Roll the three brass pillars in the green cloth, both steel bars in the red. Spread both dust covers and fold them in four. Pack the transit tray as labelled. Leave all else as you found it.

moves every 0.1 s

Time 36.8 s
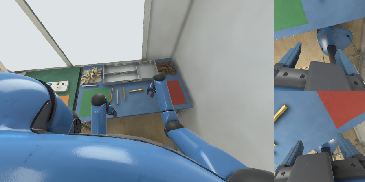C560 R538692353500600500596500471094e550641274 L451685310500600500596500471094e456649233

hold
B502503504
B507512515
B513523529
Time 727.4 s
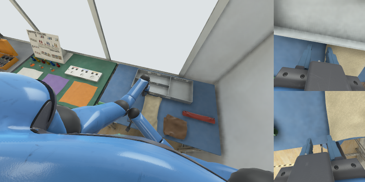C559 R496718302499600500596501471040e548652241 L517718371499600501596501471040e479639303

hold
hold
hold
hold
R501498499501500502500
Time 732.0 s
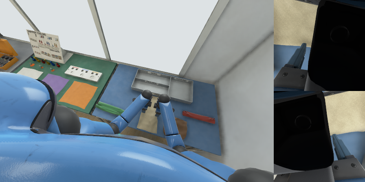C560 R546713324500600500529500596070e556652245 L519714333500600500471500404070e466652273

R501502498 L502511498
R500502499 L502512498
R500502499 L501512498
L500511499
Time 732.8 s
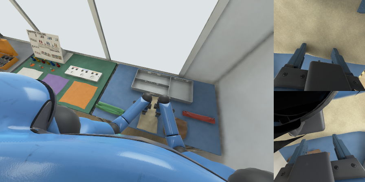C560 R546714324500600500529500596070e556652244 L520723332500600500471500404070e466652273

L500504500
hold
L500500500
hold
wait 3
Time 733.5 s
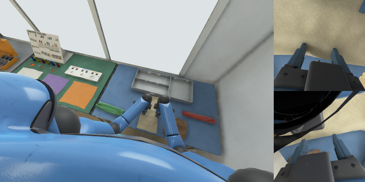C560 R546714324500600500529500596070e556652244 L520724332500600500471500404070e466652273

L500501500
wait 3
L500501500
hold
hold
L499500500
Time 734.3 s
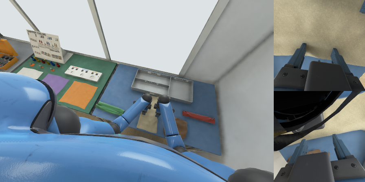C560 R546714324500600500529500596070e556652244 L520724332500600500471500404069e467652274

L498501500
L496501501
L493500502
L491500502
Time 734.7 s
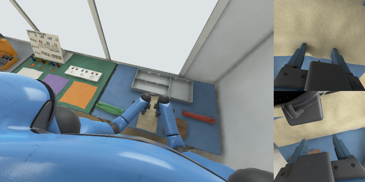C560 R546714324500600500529500596070e556652244 L518725332500600500471500404069e466652273

L492501502
L492501502
L491501502
L491501502
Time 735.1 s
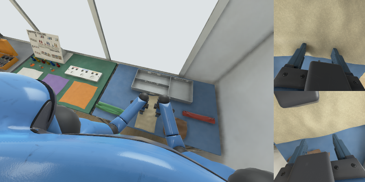C559 R546714324500600500529500596070e556652244 L514725333500600500471500404069e464652272

L491501502
L491501503
L491501503
L492501502
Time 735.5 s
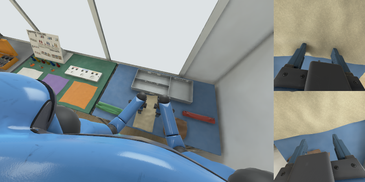C559 R546714324500600500529500596070e556652244 L510725335500600500471500404069e463652272

L494501501
L496501501
hold
hold
hold
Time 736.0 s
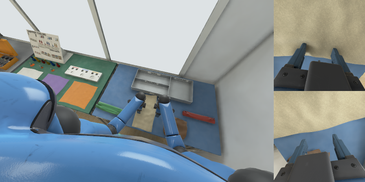C559 R546714324500600500529500596070e556652244 L509725335500600500471500404069e462652271

R498501501
R495502501
R492504502
R489505504
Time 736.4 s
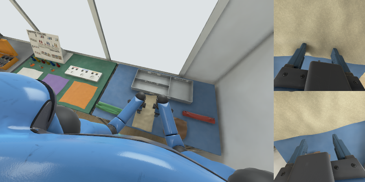C559 R544715324500600500529500596070e555652245 L509725335500600500471500404069e462652271

R486506504
R486507504
R488508503
R490508503
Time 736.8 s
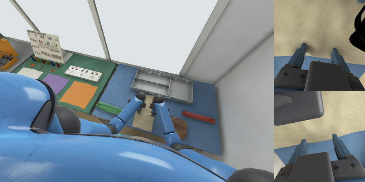C559 R538719326500600500529500596070e554651248 L509725335500600500471500404069e462652271

R494508502
R497509501
R498509500
R498508500
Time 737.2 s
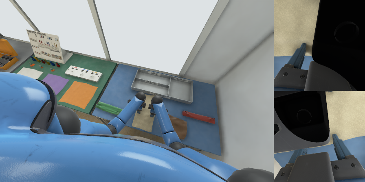C559 R537723326500600500529500596070e553651249 L509725335500600500471500404069e462652271

R499505501
R500503500
R500502500
R500501500
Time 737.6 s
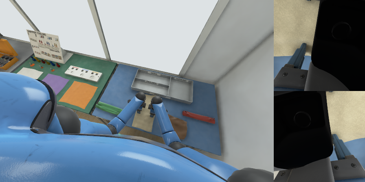C559 R537724326500600500529500596070e553651249 L509725335500600500471500404069e462652271

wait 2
R500500500 L500502500
R500502500
R500504500 L500503500
R500504500
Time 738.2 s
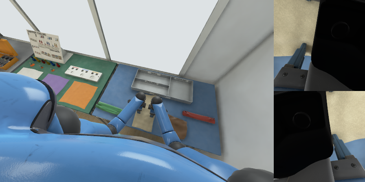C559 R537725327500600500529500596070e553651250 L509725335500600500471500404069e462652272

R500505500
hold
R500504500 L500503500
hold
R500503500500500500493 L500503500500500500493
hold
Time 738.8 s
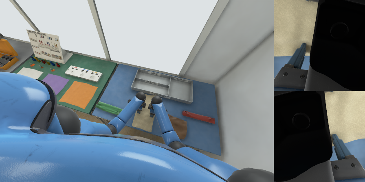C559 R537725327500600500529500596070e553651250 L509725335500600500471500404069e462652272

R500504500
R500504500500500500504 L500503500500500500504
hold
R500503500
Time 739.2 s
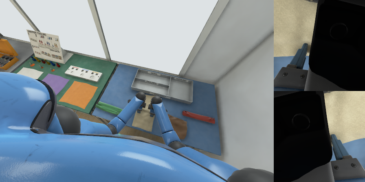C559 R537725327501600500529500596063e553651251 L509725335500600500471500404063e463652272

R500503500500500501493 L500504500500500500493
R500504500
R500504500500500500500 L500503500
hold
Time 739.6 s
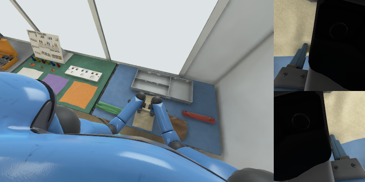C559 R537725327500600500529500596056e553651251 L509725335500600500471500404058e463652272

hold
hold
R500503500500500500492 L500504500500500500493
hold
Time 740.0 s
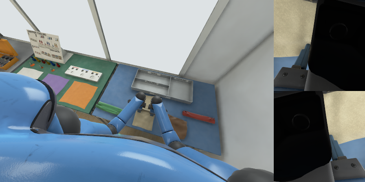C559 R537725327500600500529500596049e553651251 L509725335500600500471500404049e463652272

L500503500
hold
R500504500500500500493 L500503500500500500492
L500504500
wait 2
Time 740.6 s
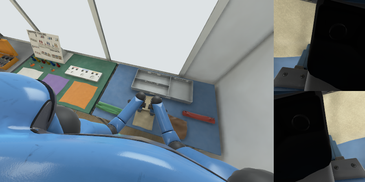C559 R537725327501600500529500596042e553651251 L509725335500600500471500404042e463652272

R501504499500500501493 L500503500500500500493
hold
hold
L500504500
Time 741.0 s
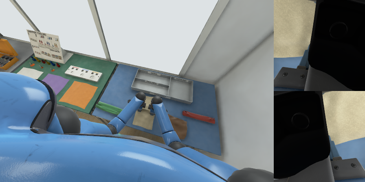C559 R537725327500600501529500596035e553651250 L509725335500600500471500404035e462652272

R501504500500500500492 L500504500500500500493
hold
L500503500
hold
R500504499500500500493 L500504501500500500492
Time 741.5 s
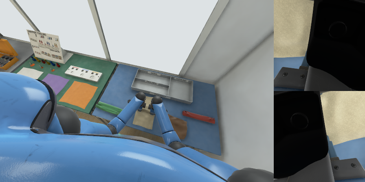C559 R537725327500600501529499596023e553651250 L509725335500600500471500404023e462653272

hold
L500503500
hold
R500504500499500500492 L500504500500500500492
hold
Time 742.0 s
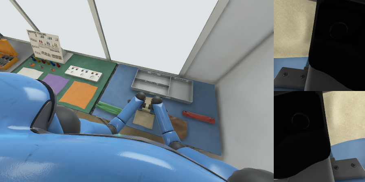C559 R537725327500600501529499596015e553651250 L509725335500600500471501404015e462653272

R501504499
hold
R500504499500500500492 L500503500500500500493
R500504499500500500492 L500503500500500501493
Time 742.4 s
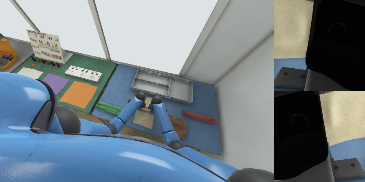C559 R537725327500600501529499596013e553651250 L509725335500600501471501404010e462653271

R501504499499500500493 L500504500499500501495
R501504499499500500493 L500504500499501500495
R500504499499500500493
L499504500500500500500
L499503500
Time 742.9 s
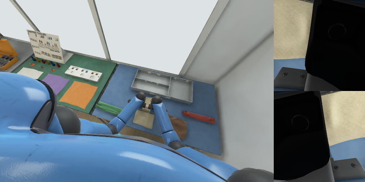C559 R537725327500600500529500596012e553651251 L509725335500600500471500404006e462652272

hold
hold
hold
L500504500
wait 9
L499503500
R500503499 L500502500
R500501499 L500500500
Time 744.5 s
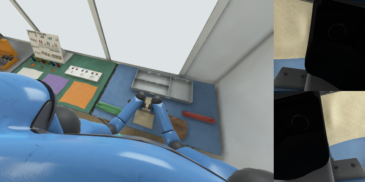C559 R536724327500600500529500596012e553651250 L509725335500600500471500404006e462652272

R500499499 L500497500
R500497499500500500500 L500495500
R500495499 L500494500
R500494500500500500495 L500493499
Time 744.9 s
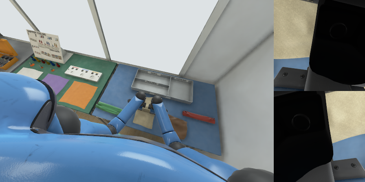C560 R536723326500600500529500596010e553651249 L509722335500600500471500404006e462653271

R500493500500500500495 L500492499
R500491500500500500495 L500491500
R500491500 L500491500
R500492500 L500491500
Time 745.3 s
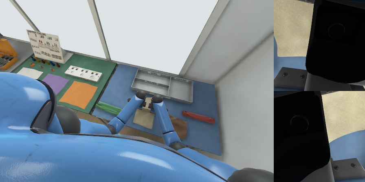C560 R536719327500600500529500596010e553651249 L509719335500600500471500404006e462653270

R500492499 L500492500
R500494500 L500494500
R500497500
R500498500 L500499500
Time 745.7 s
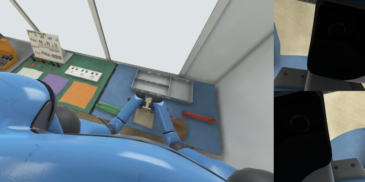C559 R536717327500600500529500596010e553651249 L509716335500600500471500404006e462653270

hold
hold
hold
hold
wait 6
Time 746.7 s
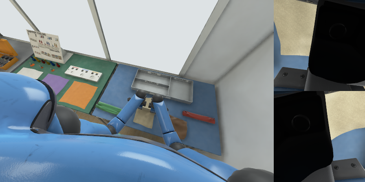C560 R536717326500600500529500596010e553651248 L509716335500600500471500404006e462653270

hold
hold
hold
hold
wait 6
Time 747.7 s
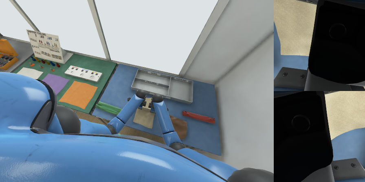C560 R536717326500600500529500596010e553651248 L509716335500600500471500404006e462653270

hold
hold
hold
hold
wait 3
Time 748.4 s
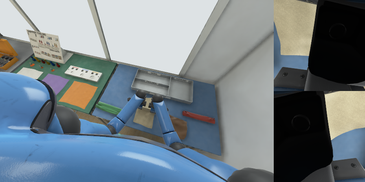C560 R536717326500600500529500596010e553651248 L509716335500600500471500404006e462653270

hold
hold
hold
hold
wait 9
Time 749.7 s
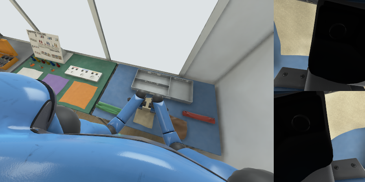C560 R536717326500600500529500596010e553651248 L509716335500600500471500404006e462653270

hold
hold
hold
hold
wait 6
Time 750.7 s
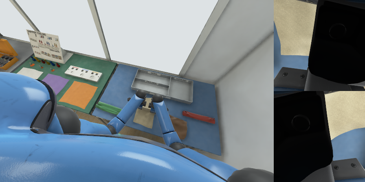C560 R536717326500600500529500596010e553651248 L509716335500600500471500404006e462653270

hold
hold
hold
hold
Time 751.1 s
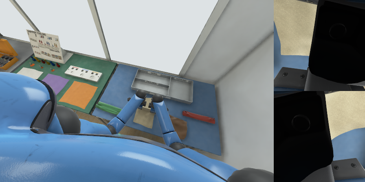C560 R536717326500600500529500596010e553651248 L509716335500600500471500404006e462653270

hold
hold
hold
hold
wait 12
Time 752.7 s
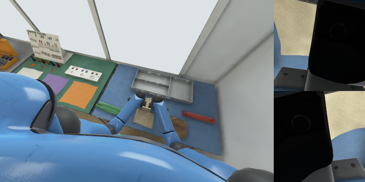C560 R536717326500600500529500596010e553651248 L509716335500600500471500404006e462653270

hold
hold
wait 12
R500498500 L500497500
R500495500501500499500 L500494500501500500500
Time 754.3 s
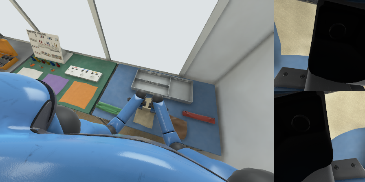C560 R536716326500600500529500596010e553651248 L509716335500600500471500404006e462653270

R500490500502500499500 L500490499502500500500
R500486499503500499500 L500487499503500499500
R500483499503500499500 L500483500503500499500
R500481500503500499500 L500481500503500499500
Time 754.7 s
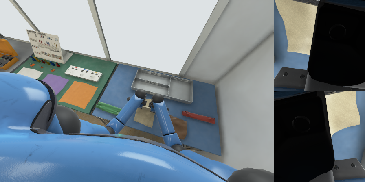C560 R536711326501600504529496596010e553652246 L509710335501600504471504404006e460653268

R500480500503500499500 L500480500504500499500
R500480500504500499500 L499480500504500499500
R500480500505500498500 L500480500504500499500
R500480500506500498500 L501480501505500498500
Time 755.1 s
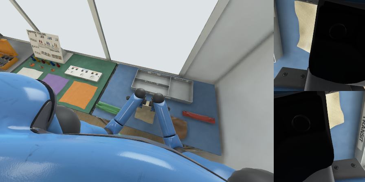C560 R536702326503599510528489595010e554652243 L509702335503599510471510405006e459653266

R500480501507500498500 L500479501507500498500
R500479501508501498500 L500479501508500498500
R500479501508501497500 L501480501509500498500
R501480501508500497500 L500480501509500497500
